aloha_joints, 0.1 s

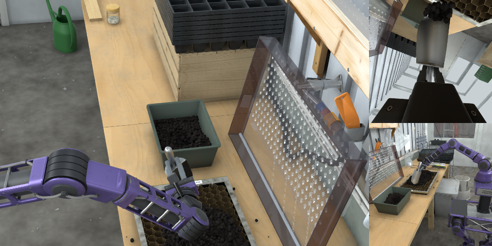R joints 23 60 19 74 68 88 32, 614 120 210, 0 100 -3, -95 -1 -30, 17. Torso joints 50. Camera 337 -1166 1320, 19 78 -59, 98 -21 3
[0.403, 1.047, 0.337, 1.298, 1.179, 1.529, 0.551, 0.21, 0.050]

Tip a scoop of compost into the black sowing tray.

[0.463, 1.192, 0.406, 1.186, 1.270, 1.671, 0.654, 0.00, 0.050]
